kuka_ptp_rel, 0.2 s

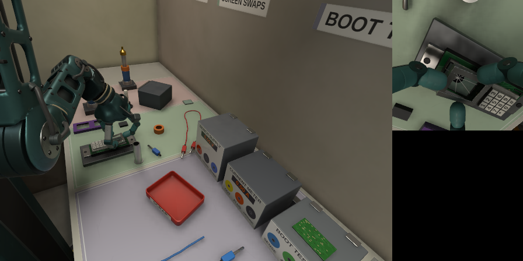R joints -72 -27 122 -38 -82 -107, 194 137 35, 0 1 -100, -100 -1 0, 40, tips 0 -21 134, 27 16 136, -29 17 138. Torso joints 814. Base. Camera 143 -403 468, 43 67 -61, 87 -49 7

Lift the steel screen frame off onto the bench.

PTP_REL {A1 -0.38, A2 -0.19, A3 1.16, A4 -0.04, A5 -0.95, A6 -0.28}
GRIP(25.4)
SET_index({index_x -2.0, index_y -0.5, index_z -1.5})
SET_middle({middle_x 2.0, middle_y -0.5, middle_z -1.5})
